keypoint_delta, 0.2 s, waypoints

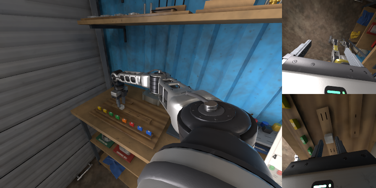R -137 444 581, 0 100 -1, 52 0 85, 39. L -413 154 -186, 0 100 0, 53 0 85, 110. Base. Head -58 32. Camera 508, 0 53 85, 100 0 0

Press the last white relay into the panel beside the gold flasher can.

R499515500 L500500500 B500500500 E501500
